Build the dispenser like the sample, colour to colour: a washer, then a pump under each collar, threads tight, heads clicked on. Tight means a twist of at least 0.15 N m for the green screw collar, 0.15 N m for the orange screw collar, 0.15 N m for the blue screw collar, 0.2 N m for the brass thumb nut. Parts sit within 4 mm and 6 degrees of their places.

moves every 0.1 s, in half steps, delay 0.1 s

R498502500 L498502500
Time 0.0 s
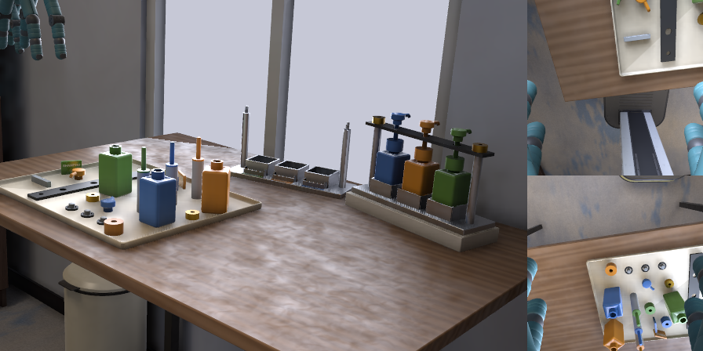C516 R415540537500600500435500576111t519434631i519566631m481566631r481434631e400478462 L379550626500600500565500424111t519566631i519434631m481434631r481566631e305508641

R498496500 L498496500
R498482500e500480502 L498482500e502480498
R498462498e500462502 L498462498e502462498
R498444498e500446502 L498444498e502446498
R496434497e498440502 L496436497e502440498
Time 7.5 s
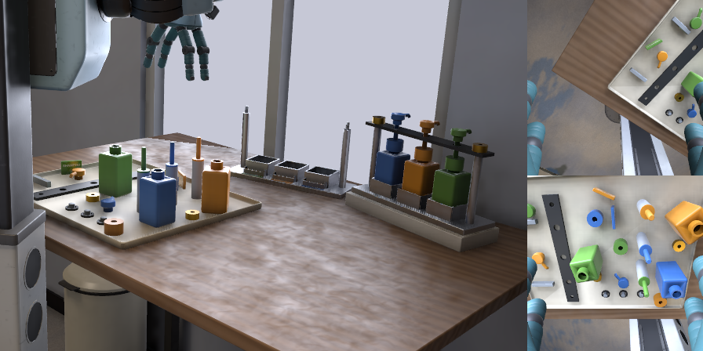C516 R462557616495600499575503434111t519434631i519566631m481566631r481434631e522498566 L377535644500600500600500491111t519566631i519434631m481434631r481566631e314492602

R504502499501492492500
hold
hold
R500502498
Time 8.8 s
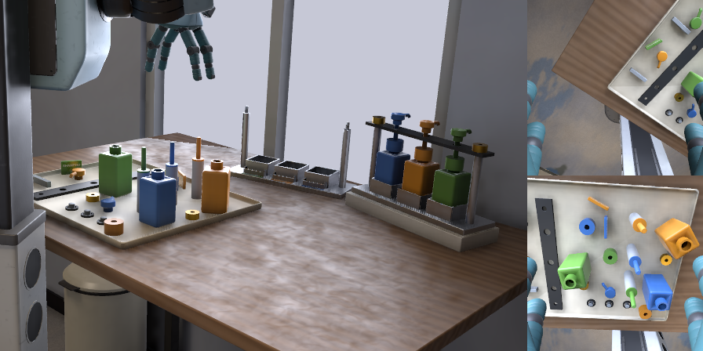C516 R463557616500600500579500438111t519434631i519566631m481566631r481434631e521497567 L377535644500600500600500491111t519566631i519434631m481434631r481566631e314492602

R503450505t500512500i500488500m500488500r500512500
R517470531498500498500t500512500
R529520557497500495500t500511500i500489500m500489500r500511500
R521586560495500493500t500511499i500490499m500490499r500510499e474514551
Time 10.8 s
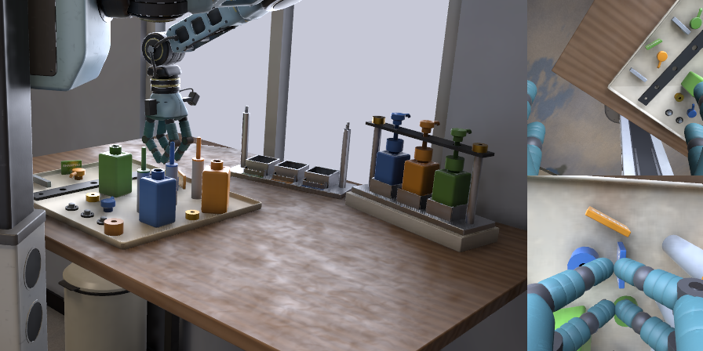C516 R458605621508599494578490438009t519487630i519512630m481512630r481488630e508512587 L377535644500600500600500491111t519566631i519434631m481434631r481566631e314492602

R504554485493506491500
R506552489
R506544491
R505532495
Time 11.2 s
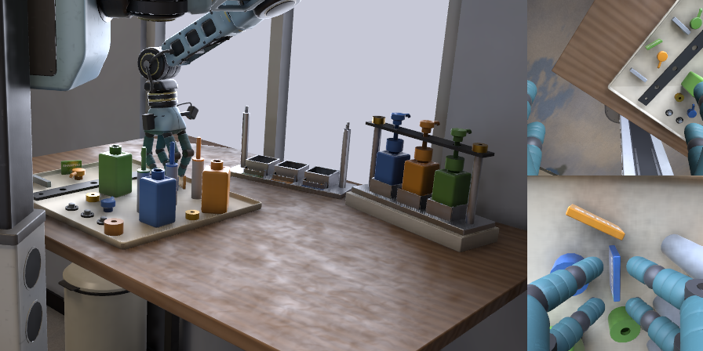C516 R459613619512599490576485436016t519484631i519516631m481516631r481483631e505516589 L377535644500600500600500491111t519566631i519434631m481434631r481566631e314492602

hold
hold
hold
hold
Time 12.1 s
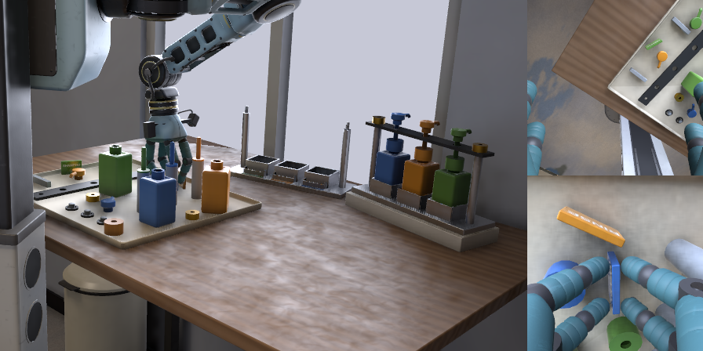C516 R459615619512599490576485436005t519490631i519511631m481511631r481489631e505517589 L377535644500600500600500491111t519566631i519434631m481434631r481566631e314492602

Rt500505500i500495500m500495500r500505500
Rt500502499i500497499m500497499r500502499
Rt500504497i500492496m500493496r500507496
R500498498t500507496i500489494m500489494r500510494
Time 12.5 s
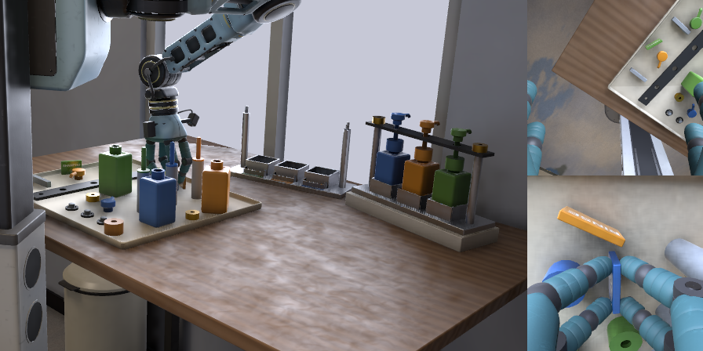C516 R459615619512599490576485436002t519491631i519510632m481509631r481490631e505517589 L377535644500600500600500491111t519566631i519434631m481434631r481566631e314492602

R500476498i500490495m500490495r500510495
R504446499500502500500m500491496r500509496e514464488
R516408502502508500500
R533384507502518498500
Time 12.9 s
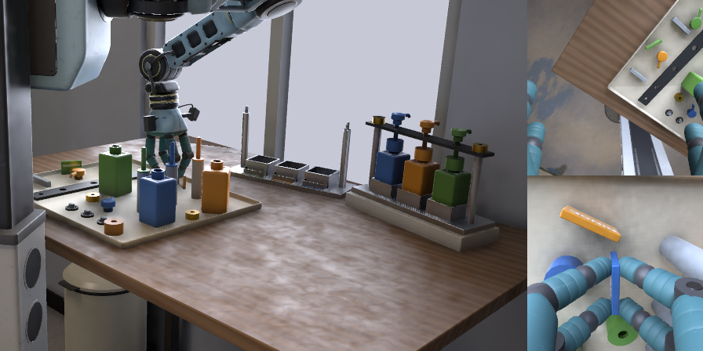C516 R460608619511599491575485435001t519491631i519509631m481509631r481491631e507513588 L377535644500600500600500491111t519566631i519434631m481434631r481566631e314492602

R563380514504532499500
R592390521508546499500
R619418527510560500500
R637446530510568500500
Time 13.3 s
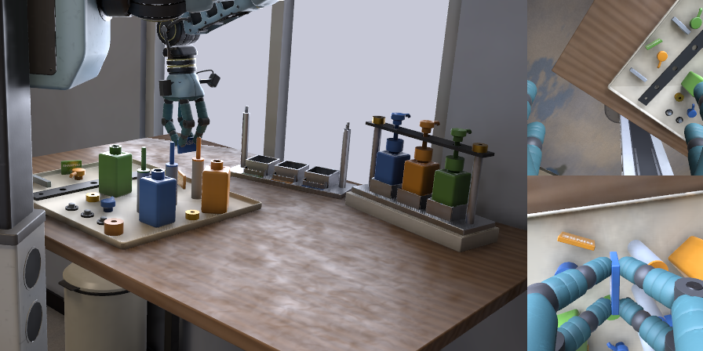C516 R472590622510599492560488421001t519492631i519509631m481509631r481491631e517506577 L377535644500600500600500491111t519566631i519434631m481434631r481566631e314492602

R649476534510574502500
R653500534510578502500
R655518534510578502500
R655532534510578500500
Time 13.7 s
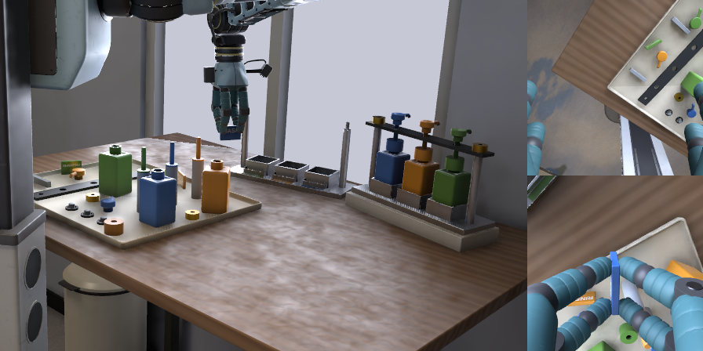C516 R495588628505600494523493403001t519492631i519509631m481509631r481491631e524508566 L377535644500600500600500491111t519566631i519434631m481434631r481566631e314492602

R653542534510578500500
R651548534510578502500
R647554533508576501500
R641556530508572501500
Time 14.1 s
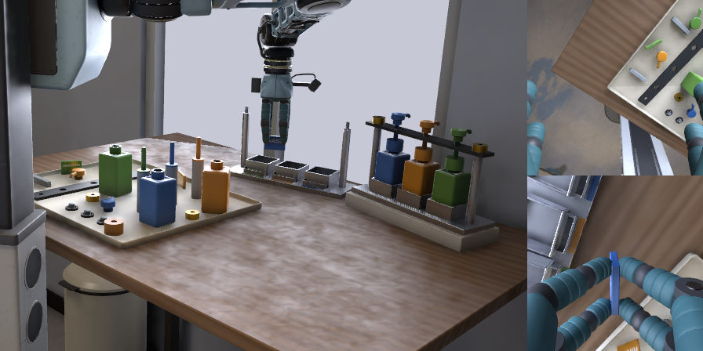C516 R519595634501600497481498402001t519492631i519509631m481509631r481491631e525512564 L377535644500600500600500491111t519566631i519434631m481434631r481566631e314492602

R620552525506560501500
R592544521506546501500
R557528513504528499500
R530514505504516499500
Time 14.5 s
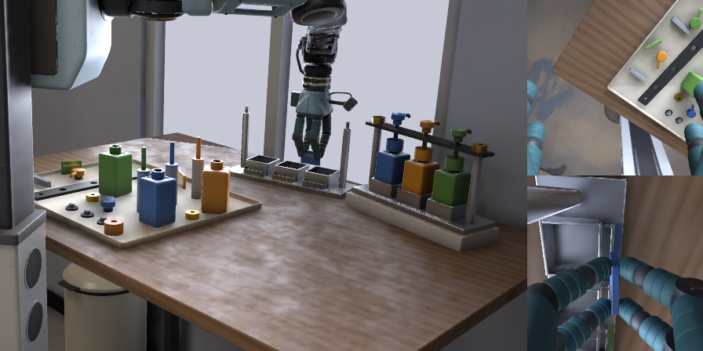C516 R535602638499600499455499411001t519492631i519509631m481509631r481491631e523517569 L377535644500600500600500491111t519566631i519434631m481434631r481566631e314492602

hold
R502502498
hold
hold
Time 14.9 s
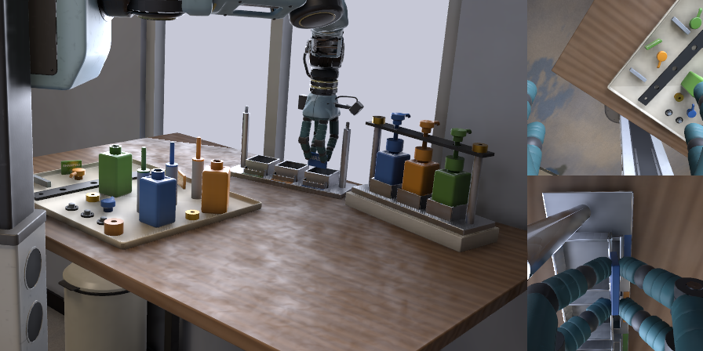C516 R537602638500600501452500412001t519492631i519509631m481509631r481491631e523517569 L377535644500600500600500491111t519566631i519434631m481434631r481566631e314492602

R498516500493498503500
R498528500487496504500
R498536500487496504500
R498534500
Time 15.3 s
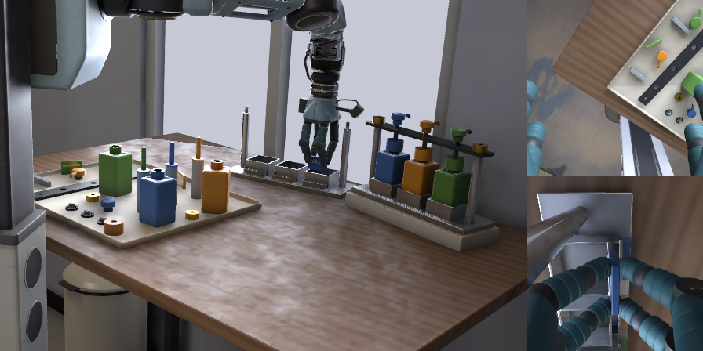C516 R537606639498600496453495412001t519492631i519509631m481509631r481491631e520520573 L377535644500600500600500491111t519566631i519434631m481434631r481566631e314492602

R498530498
R499530496
R501530496
R502526498t500504499r500507498
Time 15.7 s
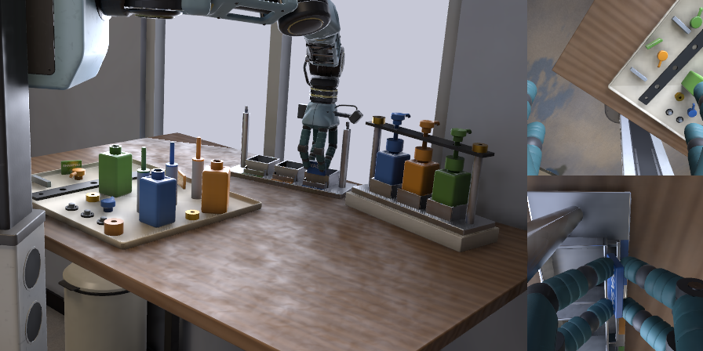C516 R536608638498600495454494412001t519493629i519511631m481510631r481493629e519522575 L377535643500600500600500491111t519566631i519434631m481434631r481566631e314492602

hold
hold
hold
hold
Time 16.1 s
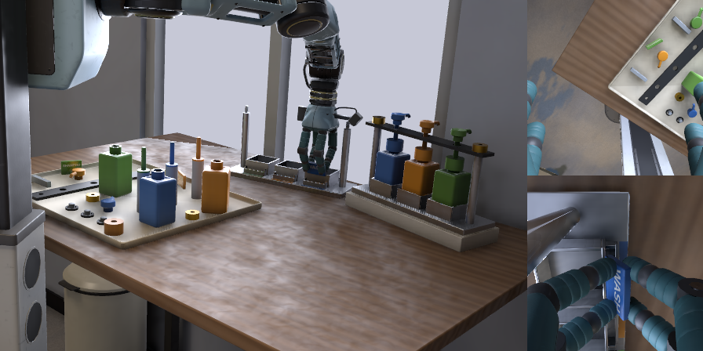C516 R536609639498600495454495412001t519494629i519512632m481512632r481494629e519522575 L377535644500600500600500491111t519566631i519434631m481434631r481566631e314492603

hold
Ri500486495m500487495r500504500
Ri500486494m500486494r500504499
R498496498i500488495m500488495
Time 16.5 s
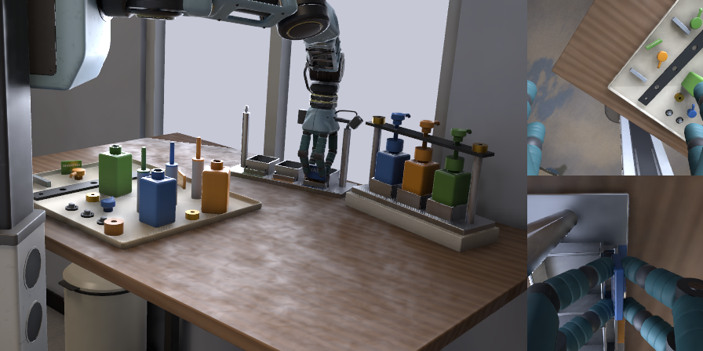C516 R537610638498600494454494412001t519493630i519511631m481510631r481493630e518523575 L377535644500600500600500491111t519566631i519434631m481434631r481566631e314492603

R498484498
R500470500
R500460500
R498462498r500508497
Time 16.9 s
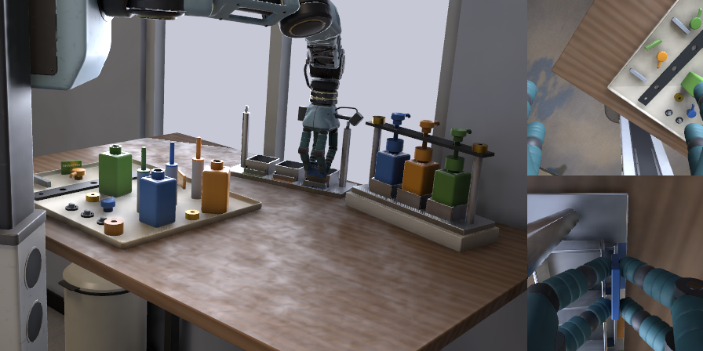C516 R537607639498600494454494412001t519492631i519509631m481509631r481491631e520521574 L377535644500600500600500491111t519566631i519434631m481434631r481566631e314492602

R497474495
hold
R498496498
hold
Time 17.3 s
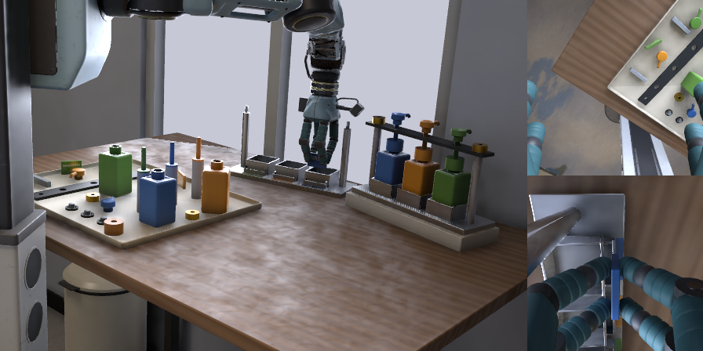C516 R537604638498600494454494412001t519492631i519509631m481509631r481491631e520519573 L377535644500600500600500491111t519566631i519434631m481434631r481566631e314492602

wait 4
R496498497
hold
hold
hold
R482504483
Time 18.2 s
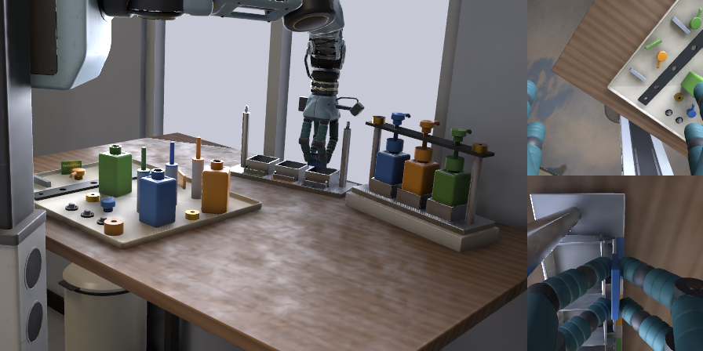C516 R536603638498600494454494412001t519492631i519509631m481509631r481491631e520519573 L377535644500600500600500491111t519566631i519434631m481434631r481566631e314492602

R468508469503498496500
R453514454505496495500
R447520449507496495500
R456536459
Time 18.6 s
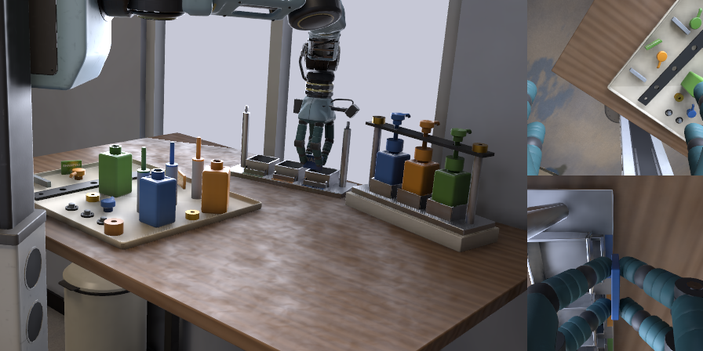C516 R532605634500600496455496411001t519492631i519509631m481509631r481491631e524517566 L377535644500600500600500491111t519566631i519434631m481434631r481566631e314492602

R470552471502498498500
R484558485
R493556493
R496544497
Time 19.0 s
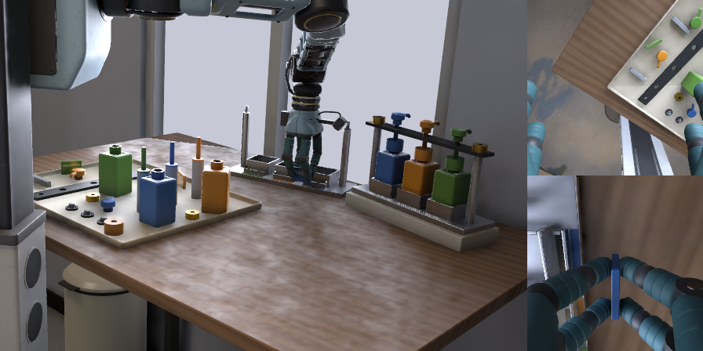C516 R528612630501600497456498410001t519492631i519509631m481509631r481491631e525519565 L377535644500600500600500491111t519566631i519434631m481434631r481566631e314492602

R498534498
R498520498
hold
hold
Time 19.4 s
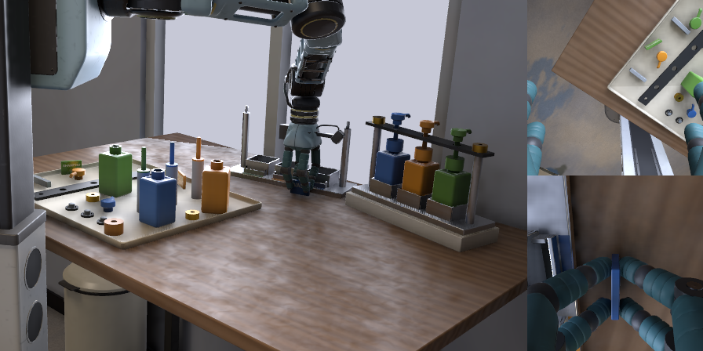C516 R527617630501600497456498410001t519492631i519509631m481509631r481491631e524521567 L377535644500600500600500491111t519566631i519434631m481434631r481566631e314492602

hold
R498502498
hold
R498504498
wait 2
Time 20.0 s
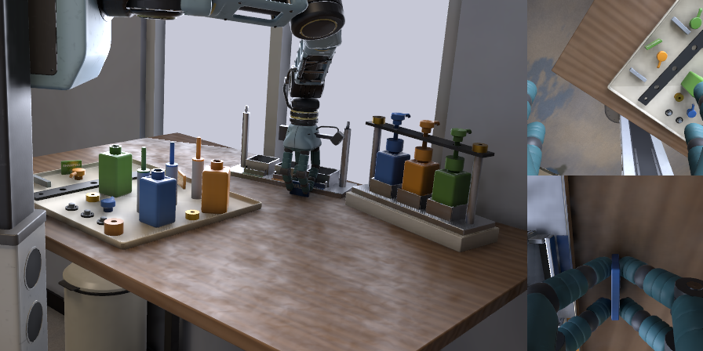C516 R527618630501600497456498410001t519492631i519509631m481509631r481491631e524521567 L377535644500600500600500491111t519566631i519434631m481434631r481566631e314492602

hold
Rt500503499i500495498m500495498r500504499
Rt499500500i500501500m500501500r500501500
Rt500498500i500502500m500502500r500498500
Rt500496500i500504500m500504500r500496500
Rt500494500i500505500m500505500r500494500
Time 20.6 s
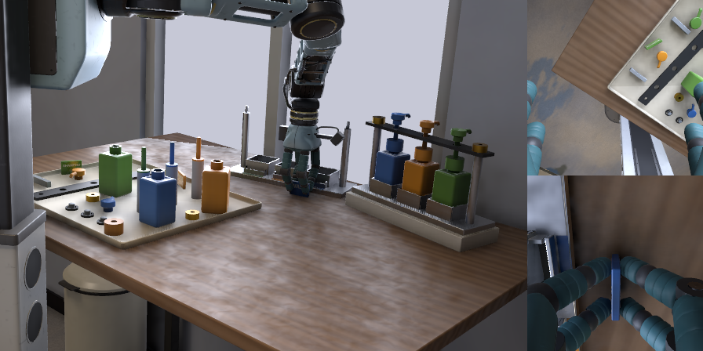C516 R527618630501600497456498410005t518490631i519511631m481511631r481490631e524521567 L377535644500600500600500491111t519566631i519434631m481434631r481566631e314492602

hold
Rt500497500r500497500
Ri500501500
R500494498502500500500
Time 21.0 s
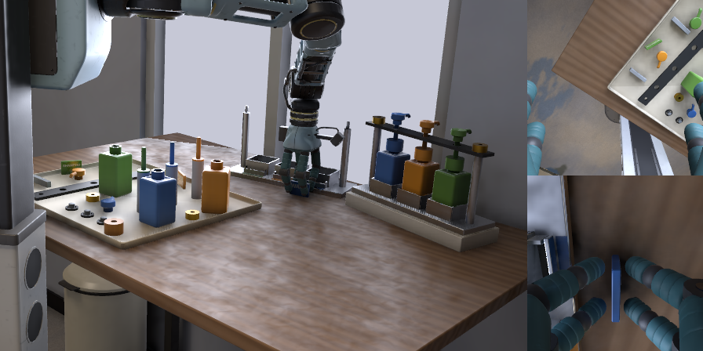C516 R527618630501600497456498410014t518485631i519516631m481515631r481484631e524521567 L377535644500600500600500491111t519566631i519434631m481434631r481566631e314492602

R500486498504500501500
R500484498506500503500
hold
hold
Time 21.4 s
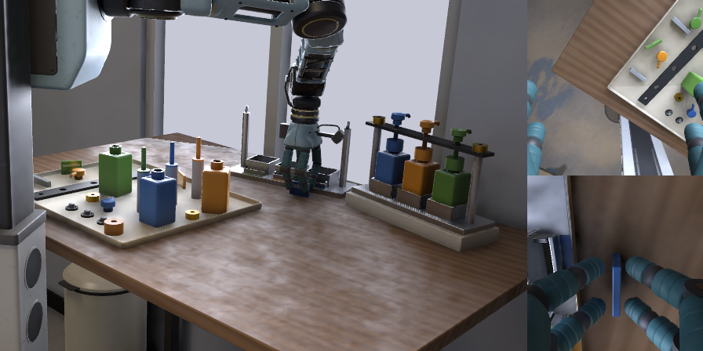C516 R528616630500600500456500410015t518485631i519516631m481515631r481484631e525521565 L377535644500600500600500491111t519566631i519434631m481434631r481566631e314492602

R498498498
hold
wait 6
Rt500505500i500495500m500495500r500505500
hold
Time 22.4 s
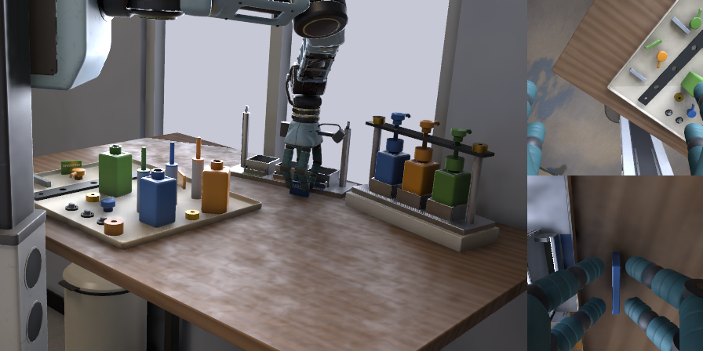C516 R528616630500600500456500410013t518486631i519515631m481514631r481485631e525520565 L377535644500600500600500491111t519566631i519434631m481434631r481566631e314492602

Rt500505500i500495500m500495500r500505500
Rt500505500i500495500m500495500r500505500
Rt500505500i500495500m500495500r500505500
Rt500501500i500499500m500499500r500501500
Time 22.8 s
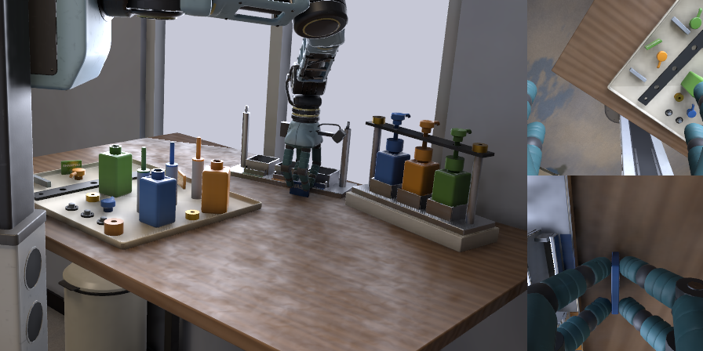C516 R528616630500600500456500410003t518491632i519510632m481510632r481490632e525520565 L377535644500600500600500491111t519566631i519434631m481434631r481566631e314492602

Rt500503498i500494497m500494497r500505497
R498500498t500506497i500489495m500489495r500510495
R500488500i500489495m500490495
R502468502t500506497
R514448516500502500500i500491496
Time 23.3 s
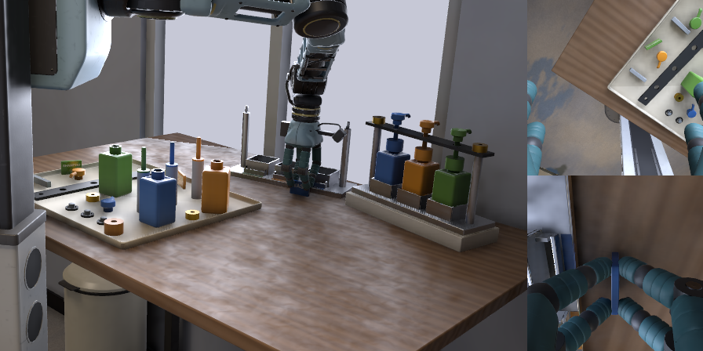C516 R528614630500600500456500410001t518491631i519509631m481508631r481491631e525520564 L377535644500600500600500491111t519566631i519434631m481434631r481566631e314492602

R533434536
R545436548500504500500
R547446550
R535464538
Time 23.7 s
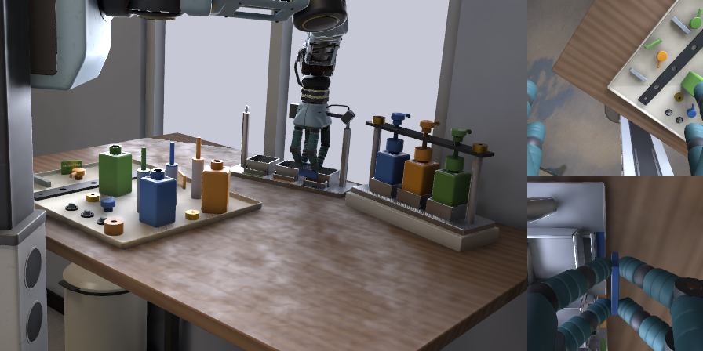C516 R534604636499600500454499411001t518492631i519509631m481508631r481491631e524518567 L377535644500600500600500491111t519566631i519434631m481434631r481566631e314492602

R521480523500502498500
hold
hold
hold
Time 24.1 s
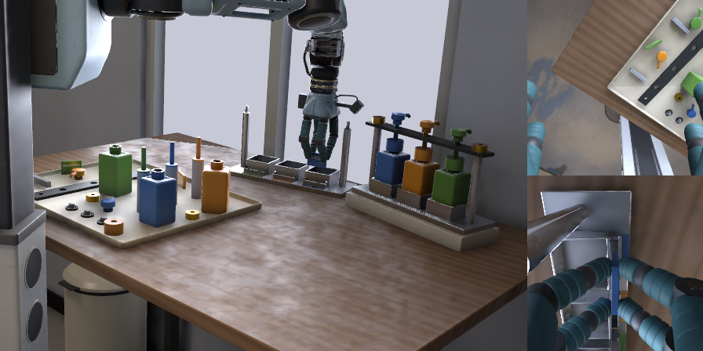C516 R537602639500600500454500411001t518492631i519509631m481508631r481491631e522518570 L377535644500600500600500491111t519566631i519434631m481434631r481566631e314492602

hold
R497516495500498498500
R497530495499498496500
R497538495
R498534498
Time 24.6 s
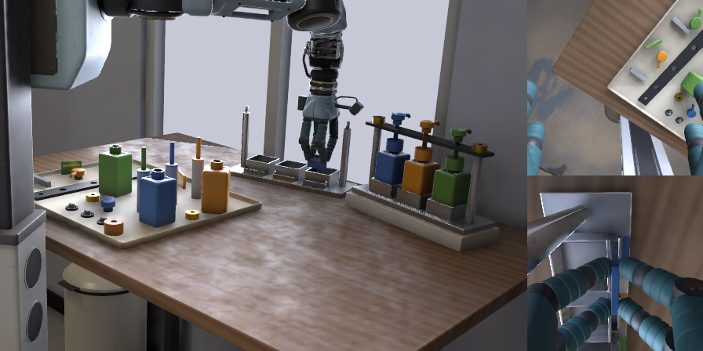C516 R537604639501600499454500411001t518492631i519509631m481508631r481491631e522519570 L377535644500600500600500491111t519566631i519434631m481434631r481566631e314492602

R498530500
R498526500
R498518498
hold
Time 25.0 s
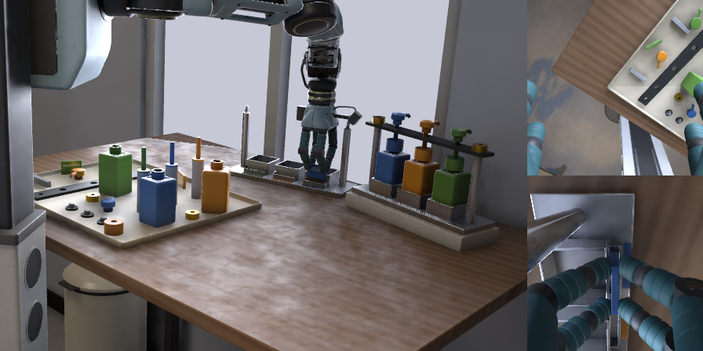C516 R537609639502600499454500411001t518492631i519509631m481508631r481491631e521522572 L377535644500600500600500491111t519566631i519434631m481434631r481566631e314492602

R498504498
hold
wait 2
Rt500503499i500495498m500496498r500505498
Rt500499500i500499500m500499500r500499500
